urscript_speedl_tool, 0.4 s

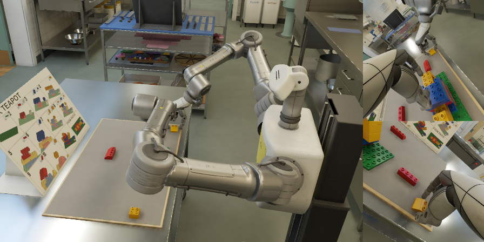R -5 825 1376, 0 100 -1, -100 0 5, 24, tips 14 23 134, 16 78 135, 7 47 80, -11 43 71. L -77 728 1146, 1 100 9, -8 9 -99, 23, tips 15 -24 122, 17 -78 124, 7 -47 73, -11 -45 64. Base. Camera 1702, 2 50 87, 100 -3 0

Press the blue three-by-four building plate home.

speedl(in_tool([0.000, 0.000, 0.000, 0.00, 0.00, 0.00]), a=5) # right
rq_move(197) # right
set_thumb([0.000, 0.000, 0.000]) # right
set_index([0.000, 0.000, 0.000]) # right
set_middle([0.000, 0.000, 0.000]) # right
set_ring([0.000, 0.000, 0.000]) # right
speedl(in_tool([0.010, -0.094, -0.022, 0.45, -0.01, 0.00]), a=5) # left
rq_move(198) # left
set_thumb([0.000, 0.000, 0.000]) # left
set_index([0.000, 0.000, 0.000]) # left
set_middle([0.000, -0.002, 0.011]) # left
set_ring([-0.002, 0.001, 0.007]) # left
set_base([0.000, 0.000, 0.000])
